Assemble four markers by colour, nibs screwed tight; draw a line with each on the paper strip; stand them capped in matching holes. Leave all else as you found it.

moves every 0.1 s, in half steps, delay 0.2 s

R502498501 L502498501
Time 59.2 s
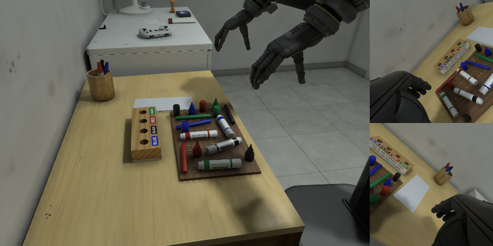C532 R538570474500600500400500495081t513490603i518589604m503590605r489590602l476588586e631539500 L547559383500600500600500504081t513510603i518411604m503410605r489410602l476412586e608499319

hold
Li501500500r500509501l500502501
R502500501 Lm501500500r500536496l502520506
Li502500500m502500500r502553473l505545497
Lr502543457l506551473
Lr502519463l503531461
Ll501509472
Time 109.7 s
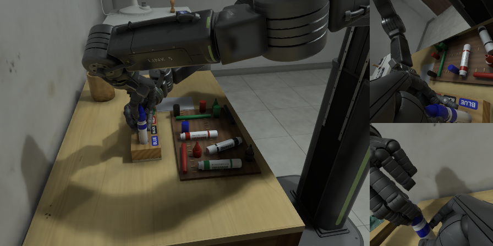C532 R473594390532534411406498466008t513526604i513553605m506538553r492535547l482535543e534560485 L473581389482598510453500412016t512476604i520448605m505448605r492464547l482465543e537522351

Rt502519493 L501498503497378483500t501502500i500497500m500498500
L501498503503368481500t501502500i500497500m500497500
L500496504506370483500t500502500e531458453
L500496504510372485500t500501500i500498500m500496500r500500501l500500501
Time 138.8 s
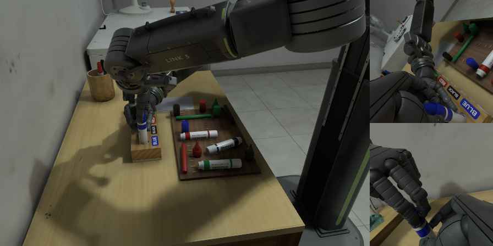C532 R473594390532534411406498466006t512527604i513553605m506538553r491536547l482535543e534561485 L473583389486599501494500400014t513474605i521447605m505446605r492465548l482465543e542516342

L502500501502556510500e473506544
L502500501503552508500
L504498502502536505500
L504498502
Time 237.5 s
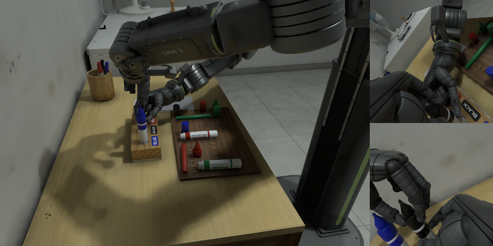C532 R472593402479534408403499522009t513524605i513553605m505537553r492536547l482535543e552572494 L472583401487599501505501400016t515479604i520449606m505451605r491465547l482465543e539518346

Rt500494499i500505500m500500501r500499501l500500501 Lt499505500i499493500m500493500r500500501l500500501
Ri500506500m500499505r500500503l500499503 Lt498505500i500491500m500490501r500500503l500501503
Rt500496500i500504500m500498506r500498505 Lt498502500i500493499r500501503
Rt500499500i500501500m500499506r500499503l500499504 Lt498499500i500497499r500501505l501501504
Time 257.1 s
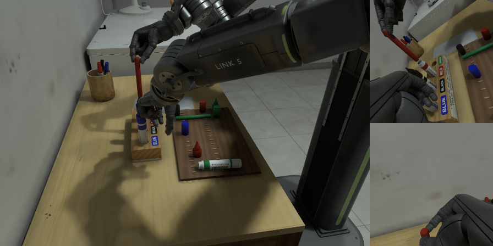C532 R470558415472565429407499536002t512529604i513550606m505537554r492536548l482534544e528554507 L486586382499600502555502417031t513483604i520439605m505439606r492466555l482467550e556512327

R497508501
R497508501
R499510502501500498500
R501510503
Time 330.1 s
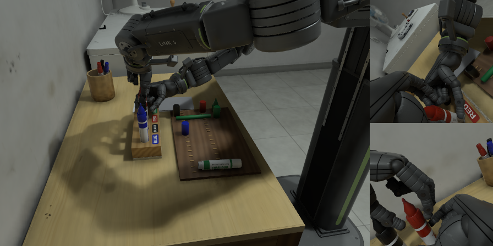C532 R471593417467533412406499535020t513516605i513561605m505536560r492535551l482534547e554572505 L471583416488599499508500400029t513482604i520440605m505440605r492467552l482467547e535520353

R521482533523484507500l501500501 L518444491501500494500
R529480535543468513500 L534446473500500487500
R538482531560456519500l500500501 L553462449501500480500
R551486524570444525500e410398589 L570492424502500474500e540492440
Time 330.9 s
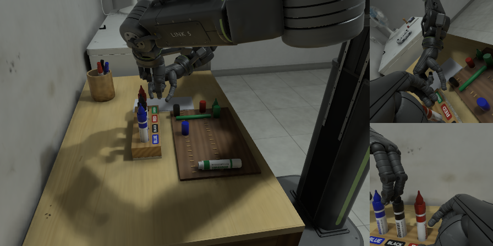C532 R482590425487569429404474493019t513517605i513561605m505536562r492534555l482533550e539555526 L485576402503600500508500400029t513482604i520440605m505440605r492466555l483468550e542515341

R595506508569424537500 L597568394500500482500e574522443
R593510507566422538500 L589570402500500487500e569520452
R592512504562420541500 L579566417
R586516504560418542500 L560556436
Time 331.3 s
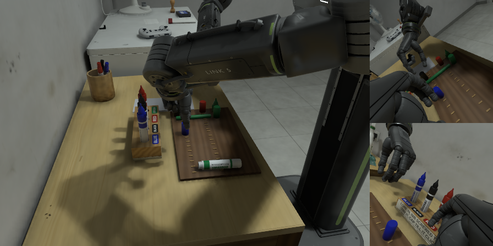C532 R497591428492591459424468444019t513517605i513561605m505536562r492534555l482533550e528540531 L501586384515599501508500400029t513482604i520440605m505440605r492466555l483468550e554518330

R578520502557416543500 L539540459
R564520502552416543500 L523524478
R548522502547420540500e444426429 L512512490
R535518502539430533500e453432433
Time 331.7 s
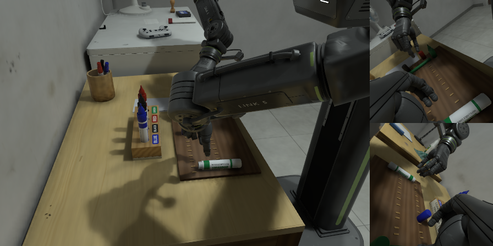C532 R511595429481597486466480408019t513517605i513561605m505536562r492534555l482533550e520528527 L511596374517599501508500400029t513482604i520440605m505440605r492466555l483468550e564521324

R521514502530446524500e465444442
R513508502519466516500e478462460
R506504501510482507500e489480478 L501498503
R504502502
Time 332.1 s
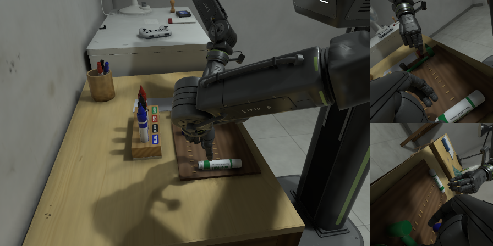C532 R516598429466594496506498400019t513517605i513561605m505536562r492534555l482533550e512518516 L512597373517599501508500400029t513482604i520440605m505440605r492466555l483468550e565522324

hold
hold
hold
hold
hold
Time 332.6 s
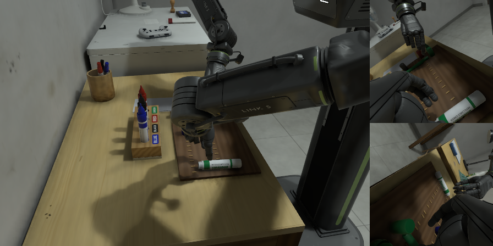C532 R516598429464593497511501401019t513517605i513561605m505536562r492534555l482533550e511515514 L512597373517599501508500400029t513482604i520440605m505440605r492466555l483468550e565522324

L501498503
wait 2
R502500501t500501500 L502500501
R501510503498500499500t500505500i500495500 L502510501
R500522504 L502524501
R499536506499498497500t500501500i500498500 L501538503
R499544506499498497500t500509498i501492498r500500499l500500499 L501548503500498500500
R500540504t500501500i500499500r499500500l501500500 L501544503
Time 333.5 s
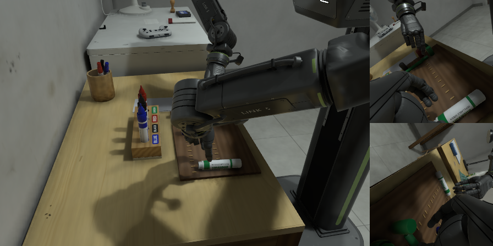C532 R516600430465594497511501401014t513521605i513558605m505536562r492534555l482533550e511517514 L512598373517599501508500400029t513482604i520440605m505440605r492466555l483468550e564523324

R501532503498500499500t500507498i500493498r500500499l501500499 L504534502
R502518501t501513496i502487496m500500498r500500498l500500498 L502518501
Rt500497501i500502501m500500501r500500501l500500501
Ri499507502r500500501l500500501
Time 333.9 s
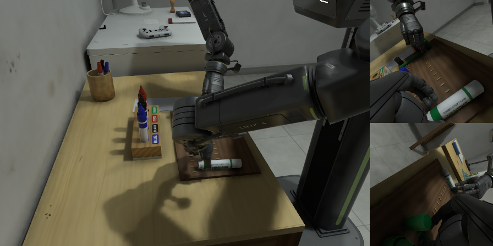C532 R516606430466594496512500401007t513525604i513554605m505536562r491534555l482533550e512522514 L511606373517598502509500400029t513482604i520440605m505440605r492466555l483468550e563527326

Rt499492502i498508502
Rt500496501i499503501 L502498501
Rt500499500
Rt500507500i500494500 Lt500495500i500504500m500505500
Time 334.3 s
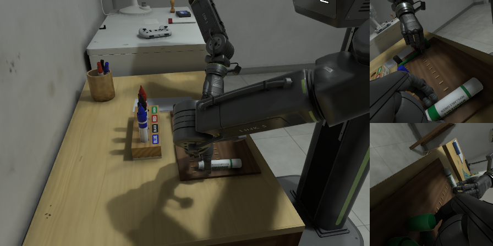C532 R516608430466594496512500401010t513523605i513556605m505536563r492533555l482533550e513523514 L512607373517599501509500400029t513482604i520440605m505440605r492466555l483468550e563527327

Ri501493500
Rt500506500i501492500 Lm500505500
Rt500506500i501493500 Lt500496500i500504500m500505500
Rt500503499i500496499 Lt500496500m500505500
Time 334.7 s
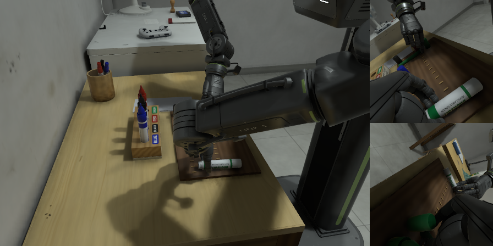C532 R516608430466594496512500401004t513527605i513551606m505536563r492534555l482533550e513523514 L512607373517599501509500400022t513478604i520443605m505444605r492466555l483468550e563527327

Rt501507497i501492497m500500499r500500499l500500499 Lt500501500i500504500m500501500
Rt501511496i502489496m500500497r500500497l500500498 Li500504501m500499500
Ri502490496l501500498 Lt500495499i499500500m500503499
Rt501510497m500500497l501501498 Lt500489497i499501499m500505498r500500498l500500498
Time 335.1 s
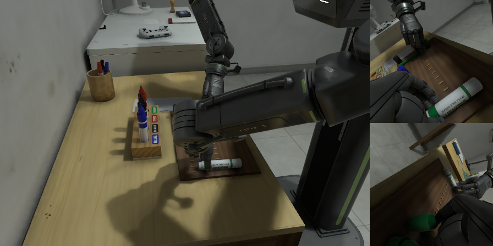C532 R516608430466594496512500401002t512528605i513549606m505536563r492534555l482533550e513523514 L512607373517599501509500400018t513477605i520446605m505446606r492466555l483468550e563527327

Rm500500497r500500498l501501498 Lt500488497i499502498m500505498
Rr500500498l500500498 Lt500490498i500504499r500500497l501500498
R503498504500498500500 Lm499506498l501500498
R502498505500496500500m500500497r500500498l500500498 Lr499500498
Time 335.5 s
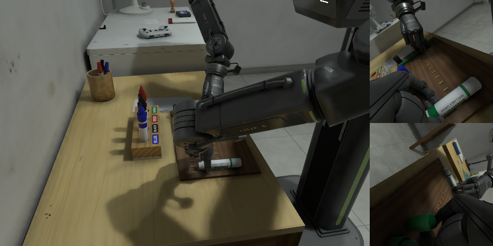C532 R516608430466594496512500401002t512528605i514549606m505536559r492534552l483533547e513523514 L512607373517599501509500400016t513475604i519446605m506447605r492466554l482468549e563527327

Lr499500498l500500498
hold
Rm500500498r500501498l500501499 Lm500505498r500500498l500500498
L502494501
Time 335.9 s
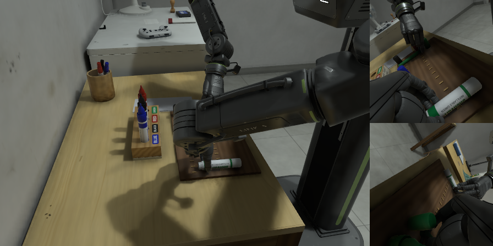C532 R516607430466594495513500401002t512528604i514549606m505537555r492533550l482533545e513523515 L512607373517599501509500400016t513475605i520446605m505447605r491466551l483467546e563527327

L502484501r500499498l500499498
R502492501t502510497m500501499r500501499l500501499 L499464506501500503500e499480493
R504482502 L495442518504500506500
R507462504490508497500e502484521 L484426539511498517500
R512438506479520494500e519498555 L472418564520494535500r500499499l500499499
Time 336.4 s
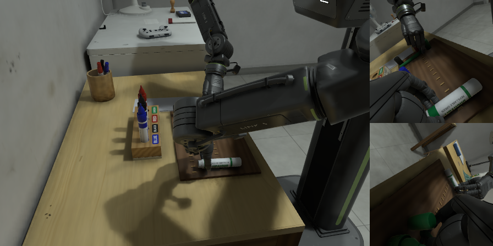C532 R516607430466594495513500401002t513528604i514549606m505537554r492535548l482535544e513522515 L511605373517599501508500400016t513475605i520446605m505447605r492466549l482467544e564526326

R512416511462534487500r499501499e547522593 L455422587525490556500
R511398517445548481500e576542620 L444430606524486575500
R503400520441552479500 L443444603519484577500
R494418521449544481500 L452458585511486566500
